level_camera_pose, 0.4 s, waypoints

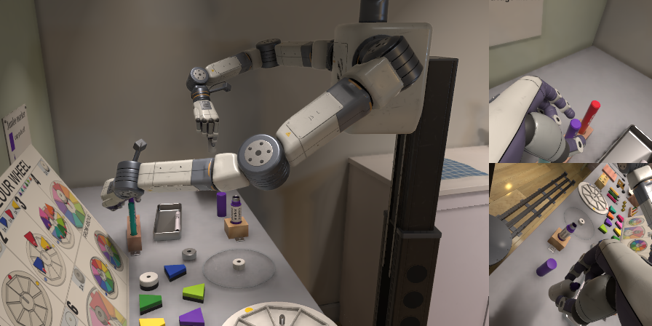R -113 343 1349, 0 100 0, 35 0 -94, 10, tips 16 30 125, 16 64 125, 7 45 63, -10 43 56, -22 42 51. L -324 437 1075, 20 67 72, 96 0 -27, 14, tips 15 -26 125, 15 -68 125, 6 -44 74, -10 -40 66, -21 -39 59. Camera 568, 0 30 95, 100 0 0
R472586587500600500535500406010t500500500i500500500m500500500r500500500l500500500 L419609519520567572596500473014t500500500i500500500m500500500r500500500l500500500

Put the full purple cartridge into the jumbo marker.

R472586587500600500535500406000t502518495i502484495m500499501r500499500l501500500 L419609519520567572596499473003t500492500i500509501
